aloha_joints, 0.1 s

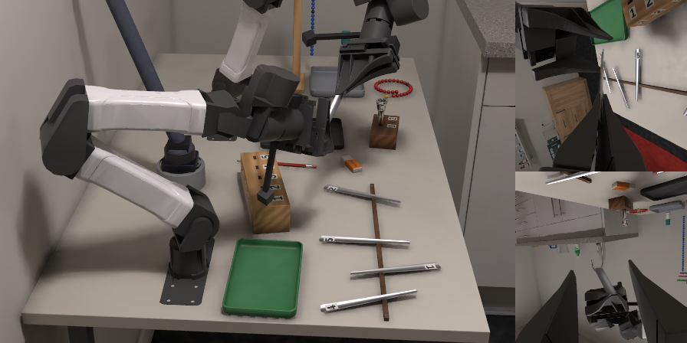R joints 20 -50 150 13 57 -19, 275 -135 164, 54 78 -33, -84 54 -11, 60. L joints 34 23 68 64 39 18, 318 -42 235, -21 -80 -56, 37 47 -80, 4. Camera 269 -1410 815, -7 87 -48, 100 7 -1
[0.587, 0.397, 1.184, 1.109, 0.675, 0.313, 0.05, 0.355, -0.880, 2.622, 0.230, 0.999, -0.339, 0.80]

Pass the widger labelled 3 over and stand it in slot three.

[0.587, 0.397, 1.184, 1.109, 0.675, 0.313, 0.00, 0.354, -0.881, 2.621, 0.233, 0.998, -0.339, 0.80]
